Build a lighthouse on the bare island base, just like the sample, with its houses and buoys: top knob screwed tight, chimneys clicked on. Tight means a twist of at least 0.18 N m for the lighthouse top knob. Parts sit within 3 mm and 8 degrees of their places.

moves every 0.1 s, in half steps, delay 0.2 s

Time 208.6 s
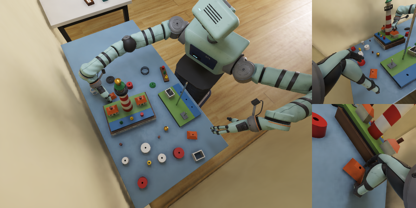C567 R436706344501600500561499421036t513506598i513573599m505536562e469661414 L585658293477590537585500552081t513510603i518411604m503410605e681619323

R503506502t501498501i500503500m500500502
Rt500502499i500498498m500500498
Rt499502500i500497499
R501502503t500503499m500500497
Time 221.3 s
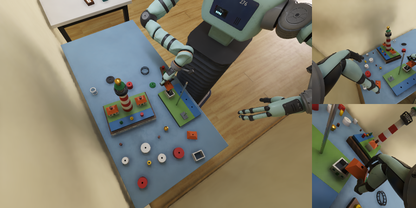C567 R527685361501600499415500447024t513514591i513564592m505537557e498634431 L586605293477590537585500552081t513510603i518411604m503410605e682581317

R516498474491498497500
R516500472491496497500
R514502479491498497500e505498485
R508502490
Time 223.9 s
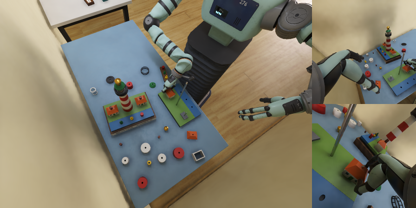C567 R530694355503600492416499446025t513513591i513565592m505537557e502638428 L586605293477590537585500552081t513510603i518411604m503410605e682581317

Rt500491507i499510507m500499503
Rm500499504
hold
R501494503m500500502
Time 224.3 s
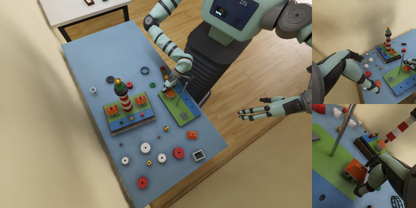C567 R530694355503600492416498446034t512508593i512572594m505537558e502638428 L586605293477590537585500552081t513510603i518411604m503410605e682581317

R498480506
R495464509m500500501e486484503
R493450513e479478505
R490440517498498499500e474476512
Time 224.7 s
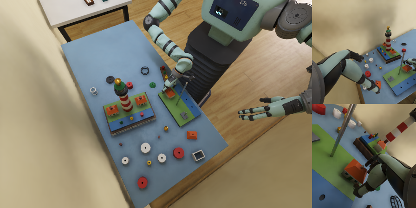C567 R530692355504600492416499446041t512503598i512576599m505536562e500636429 L586605293477590537585500552081t513510603i518411604m503410605e682581317

R475428527497492497500e459464532
R463416538493486495500e446448551
R455410543492484493500
R452410546492482493500
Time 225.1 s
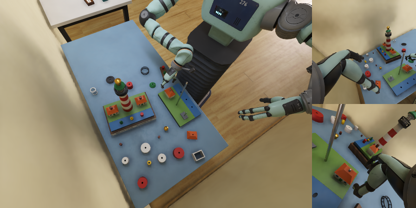C567 R527680358505599490417499444041t513503598i512576599m505536562e495631432 L586605293477590537585500552081t513510603i518411604m503410605e682581317

R452408546492480493500
R452408545493480491500
R452408545493482491500
R452408546493482491500
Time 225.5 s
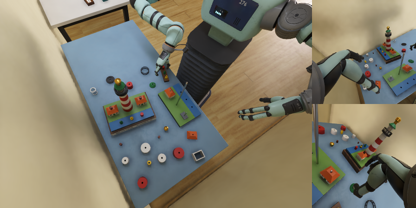C567 R517660368512598485426498433041t513503598i512576599m505536562e483616449 L586605293477590537585500552081t513510603i518411604m503410605e682581317

R452408546493480489500
R452408546493480489500
R452408545493482489500
R452408545495482490500
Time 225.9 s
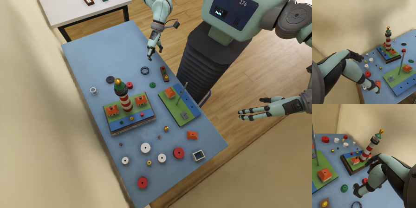C567 R507641377521596482436499423041t512503598i512576599m505536562e479598471 L586605293477590537585500552081t513510603i518411604m503410605e682581317

R450408544495482490500
R451408542493482489500
R454412539493482489500
R460422535494484492500
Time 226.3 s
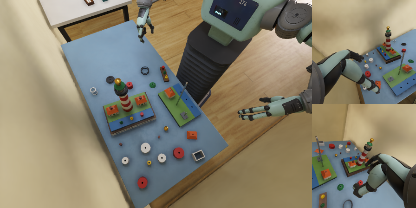C567 R497621387530594482447501415041t512503598i512576599m505536562e485581488 L586605293477590537585500552081t513510603i518411604m503410605e682581317

R469442527496488492500
R481460519498492495500
R490478509
hold
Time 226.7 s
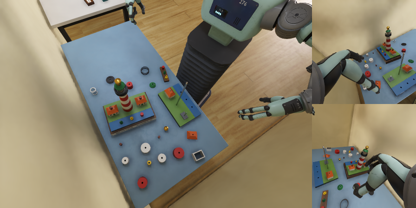C567 R488604394539590482458500409041t512503598i512576599m505536562e491573496 L586605293477590537585500552081t513510603i518411604m503410605e682581317

hold
hold
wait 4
B501504496
B504514486
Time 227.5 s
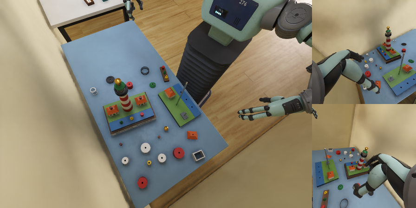C567 R487602395539590483459500409041t512503598i512576599m505536562e491573496 L586605293477590537585500552081t513510603i518411604m503410605e682581317

B508527472
R510496489500500500500 B512539459
B515548449
B517553445
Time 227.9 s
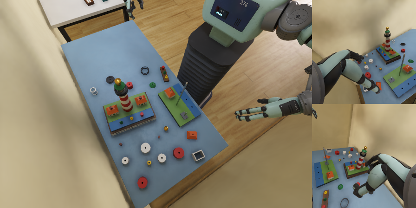C567 R488603397539590480455500411041t512503598i512576599m505536562e497573496 L582604291479590537588500548081t513510603i518411604m503410605e680581308

B517553445
B515548449
B512539458
B508527472
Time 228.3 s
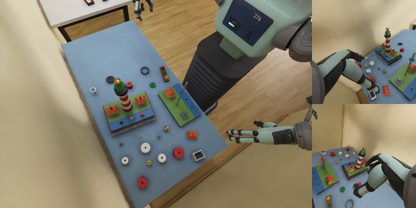C567 R498602392534590474439500420041t512503598i512576599m505536562e526573491 L571606272486590542595500531081t513510603i518411604m503410605e668581271

B504513487
hold
hold
hold
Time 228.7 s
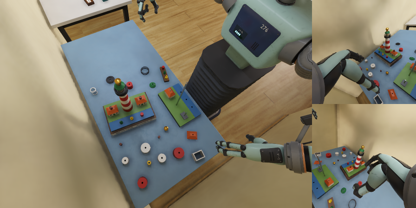C567 R500602392533590472434500425041t512503598i512576599m505536562e534573489 L565606266489590542597500524081t513510603i518411604m503410605e664581261

hold
hold
hold
hold
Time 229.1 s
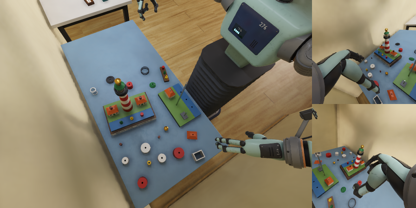C567 R500603394533590471434500425041t512503598i512576599m505536562e534573489 L564605268489590542597500525081t513510603i518411604m503410605e664581262

hold
hold
R496522504 L502512502498508500500
R490548502 L502532496498518500500
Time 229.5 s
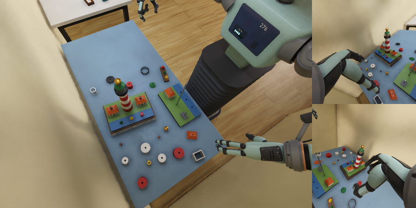C567 R500603393533590471434500425041t512503598i512576599m505536562e534573489 L565605267489590542597500525081t513510603i518411604m503410605e664581262

R484574501 L500548494498524500500t500495501i500503501m500502500
R480592503 L500556494496528500500t500498501i500502501
R478602507 L500560496496532500500t500494502i500505502m500504501
R478602509 L500562496494534500500t500499500i500502500m500503500
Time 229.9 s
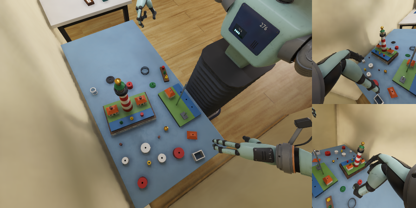C567 R497616393533590471434500425041t512503598i512576599m505536562e532578489 L565614266495591542599501510081t513508604i518412605m503411605e661587260

R478602507 L502564496494534500500t500496501i500501500m500501500
R480602505 L502568496494534500500t500492501i500503501m500501500
R480596505 L502570494494536500500t500499500i500501500
R482584505 L502570494496536500500t500496501i500504501m500502500
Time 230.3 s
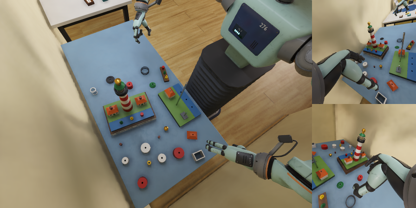C567 R492636394533590471434500425041t512503598i512576599m505536562e529586488 L565626265504592539599501488078t513505605i518416605m503414605e657595259

R488562503500500502500 L502570496496536502500t500503499i500499499
R492538504 L502570496494536502500t500501499i500498498m500504499
R498516504 L502568494494536502500t500501499m500503500
R502504502 L502568494494536504500t500499499m500504500
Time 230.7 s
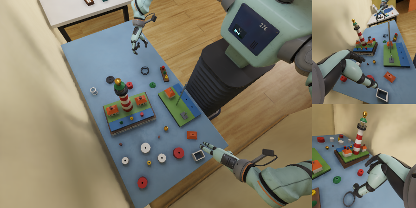C567 R488655395533590471434500425041t512503598i512576599m505536562e527597485 L565643263514593533592501461070t513501605i518421607m503416606e649605259

L502568496496536504500t500499500i500497498m500502500
L502570496496536502500t500498500i500497498m500503500
L502570494494536502500t500495501i500495499m500501500
L502568494494536504500t500487501i501500500m500504500
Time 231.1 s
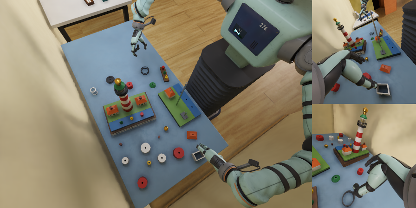C567 R488658395533590471434500425041t512503598i512576599m505536562e527599485 L565659262520595526577501437069t513501604i517421607m504420605e640614262

L502568496496536504500t500498500i500497498m500502500
L502568496496536504500t500501499i500505499m500502500
L502570496496532504500t500499500i500498500m500503500
L502568496496526504500t500487499i500505501m500506499
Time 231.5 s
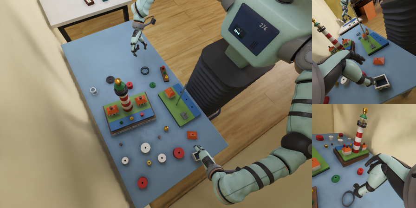C567 R488658395533590471434500425041t512503598i512576599m505536562e527599485 L566675260523596517557501418059t513493605i518420607m504423605e629622266

L502554498496516502500t500501500i500502499m500501500
L502536500i500503498m500498500
L502516500t500508500i500501498
L504502500498500500500
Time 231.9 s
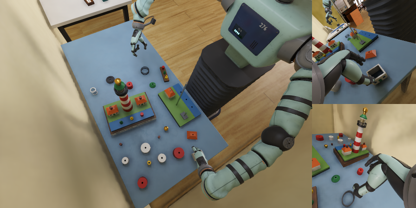C567 R488658395533590471434500425041t512503598i512576599m505536562e527599485 L566691259524597511539501408053t513491605i517424607m504426605e616627273

hold
R502496500
hold
hold
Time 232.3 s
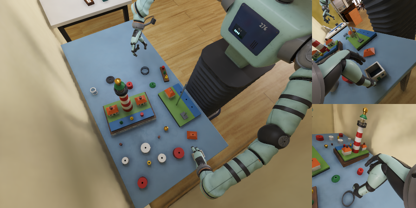C567 R488658395533590471434500425041t512503598i512576599m505536562e527599485 L566693259524597510539500408060t513497605i518424605m504424605e616628273

hold
hold
hold
R502496500
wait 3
R504496500
hold
hold
L508514504t500498500i500502500m500503500
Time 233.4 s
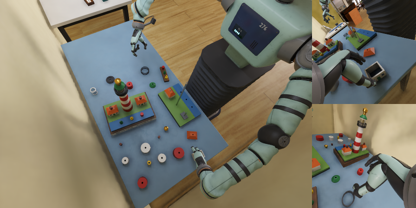C567 R488657395533590471434500425041t512503598i512576599m505536562e527599485 L566693259524597510539500408060t513497605i518424605m504424605e616627273

L514532509i500501500m500501500
L516534509t500493500i500504500m500503500
L514526509t500497500m500504500
L510516504t500493500i500509500m500510500
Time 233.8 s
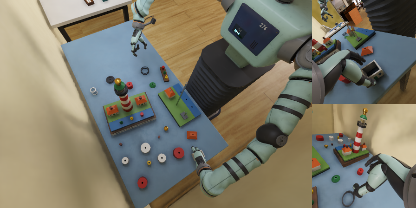C567 R488657395533590471434500425041t512503598i512576599m505536562e527599485 L567698260524597510539500408057t513495605i518425605m504426605e616629274

L506506502t500499500i500505500m500505500
Lt500494500m500501500
L502496502500502500500t500499500i500502500m500502500
Lt500496500i500505500m500505500
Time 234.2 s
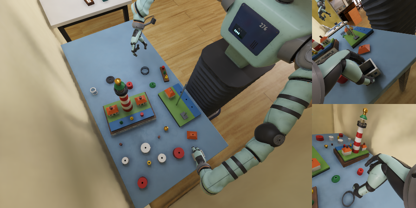C567 R488657395533590471434500425041t512503598i512576599m505536562e527599485 L569701261524597510539500408044t513489605i517432606m504433605e616631276

Lt500496500i500505500
Lt500496500i500506500m500505500
Lt500500499i500501500m499500500
Lt500493499i500504499m500501500
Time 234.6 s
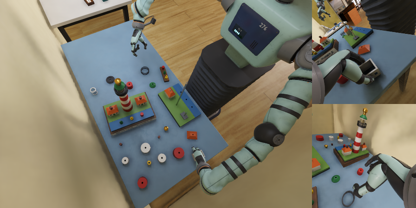C567 R488657395533590471434500425041t512503598i512576599m505536562e527599485 L569701261524597510538500408038t513487605i517436606m504436605e616631276

Lt500486498i500508498m500503499
Lt501483497i500511498m500505499
hold
Lt501483497i500512498m500507499
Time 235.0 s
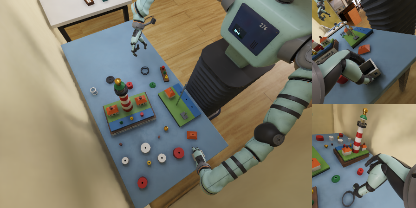C567 R488657395533590471434500425041t512503598i512576599m505536562e527599485 L569701261524597510538500408036t513485605i518438605m503437605e616631276

Lm500507498
hold
L502494500
L502476500
